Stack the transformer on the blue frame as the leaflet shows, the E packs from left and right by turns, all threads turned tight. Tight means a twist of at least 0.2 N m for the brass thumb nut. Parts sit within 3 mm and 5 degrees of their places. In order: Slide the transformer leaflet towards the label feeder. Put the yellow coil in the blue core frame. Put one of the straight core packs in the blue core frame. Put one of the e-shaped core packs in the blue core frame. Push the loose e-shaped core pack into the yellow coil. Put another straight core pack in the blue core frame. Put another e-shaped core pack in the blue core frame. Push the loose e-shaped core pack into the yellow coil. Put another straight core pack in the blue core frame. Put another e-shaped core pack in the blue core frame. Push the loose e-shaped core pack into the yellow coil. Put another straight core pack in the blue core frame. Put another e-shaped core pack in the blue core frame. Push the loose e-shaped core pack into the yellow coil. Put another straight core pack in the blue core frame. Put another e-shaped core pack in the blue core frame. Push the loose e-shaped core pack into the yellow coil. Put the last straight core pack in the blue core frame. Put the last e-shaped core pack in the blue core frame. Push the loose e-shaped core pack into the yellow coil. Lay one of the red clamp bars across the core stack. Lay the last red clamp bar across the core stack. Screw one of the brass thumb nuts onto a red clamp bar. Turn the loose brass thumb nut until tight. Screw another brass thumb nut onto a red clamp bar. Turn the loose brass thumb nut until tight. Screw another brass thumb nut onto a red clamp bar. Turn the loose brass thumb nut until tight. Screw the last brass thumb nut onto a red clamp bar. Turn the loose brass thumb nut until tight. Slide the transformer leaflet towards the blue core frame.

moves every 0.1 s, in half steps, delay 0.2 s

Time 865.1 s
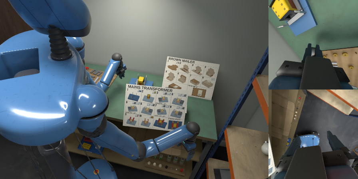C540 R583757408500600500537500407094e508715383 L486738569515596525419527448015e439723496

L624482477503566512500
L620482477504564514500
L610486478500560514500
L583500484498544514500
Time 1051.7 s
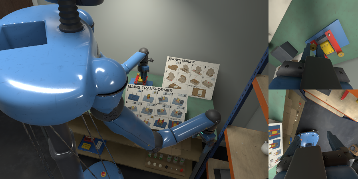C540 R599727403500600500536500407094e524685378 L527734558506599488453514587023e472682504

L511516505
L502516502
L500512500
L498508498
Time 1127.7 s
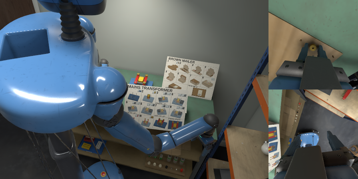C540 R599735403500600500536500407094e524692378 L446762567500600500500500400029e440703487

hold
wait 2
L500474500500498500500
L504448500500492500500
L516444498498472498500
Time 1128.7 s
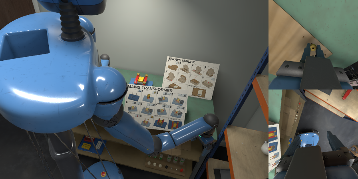C540 R599735403500600500536500407094e524692378 L451750567500600500528500404022e441703488

L542488497498426498500
L542488497498424500500
L544488497496424500500
L544488497496424500500
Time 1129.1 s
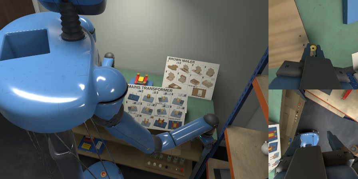C540 R599735403500600500536500407094e524692378 L461747566501600498575497434022e444702490

L542488497496426500500
L542486497496426500500
L542486497494424501500
L544488497494424501500
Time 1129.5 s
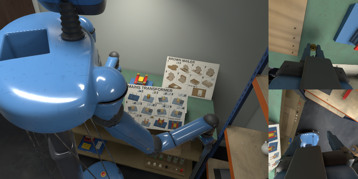C540 R599735403500600500536500407094e524692378 L470745566502600496599497485022e447701492

L544488497496426502500
L542486497496426502500
L542488497496424500500
L544488497498424500500
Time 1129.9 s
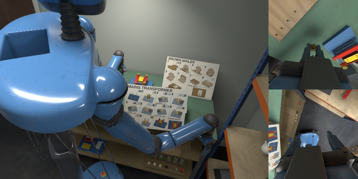C540 R599735403500600500536500407094e524692378 L480742565504600494591499541022e450700495

L544486497498426500500
L542486499496424500500
L542488497494424501500
L544488497492426501500
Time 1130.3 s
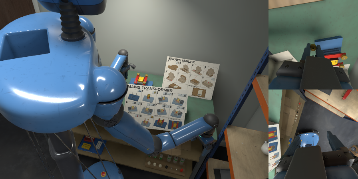C540 R599735403500600500536500407094e524692378 L490739564507600495554501584022e453699496

L544486497492426503500
L542486497492426503500
L542488497492426503500
L540488497492432503500
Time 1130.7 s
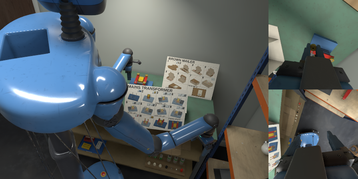C540 R599735403500600500536500407094e524692378 L500737563508599493500507600022e457697499

L534490496492440503500
L524492497494456501500
L516494498496470500500
L508496499494482503500
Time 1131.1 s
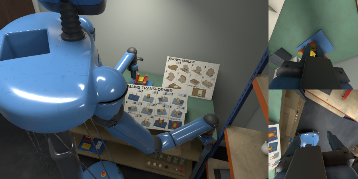C540 R599735403500600500536500407094e524692378 L508734563509599492453511588022e461695501

L504496498493490505500
hold
hold
hold
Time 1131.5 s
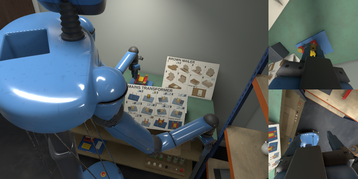C540 R599735403500600500536500407094e524692378 L510734562508599489442514581022e463693503

hold
hold
hold
L500500500
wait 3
L507508505
L511516509
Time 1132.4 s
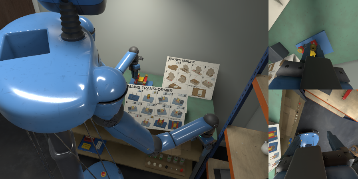C540 R599735403500600500536500407094e524692378 L510734562508599489443514581022e463693503

L509518507
L502516502
L500512500
L500508498
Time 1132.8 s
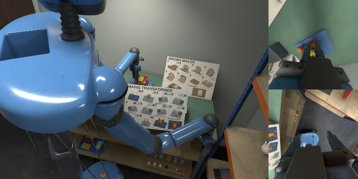C540 R599735403500600500536500407094e524692378 L511737564508599488443514581022e464692504

L501504496
L503502494
L503502496
L503500496
